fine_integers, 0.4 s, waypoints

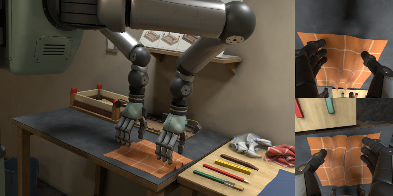R 447 -245 50, -1 0 -100, -99 -11 1, 79, tips 0 -49 145, 23 48 147, 0 47 147, -23 48 147. L 431 -56 47, -2 0 -100, 99 11 -2, 79, tips 0 49 145, 23 -48 146, 0 -47 147, -23 -47 147. Base. Camera -345 -850 480, 71 67 -24, 70 -71 9
44711,-24536,4974,23322,-20914,-147,7886,0,-4915,14514,2303,4800,14677,0,4741,14654,-2303,4763,14676,43121,-5604,4654,-20850,-23342,229,7912,0,4950,14496,2303,-4789,14642,0,-4732,14658,-2303,-4738,14664,0,0,0

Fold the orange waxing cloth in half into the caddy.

44610,-24512,4715,23230,-21015,-171,5604,0,-3721,14513,2303,3543,14676,0,3435,14653,-2303,3457,14675,43139,-5649,4465,-20894,-23391,48,5562,0,3714,14496,2303,-3468,14640,0,-3426,14657,-2303,-3433,14663,-7,42,3
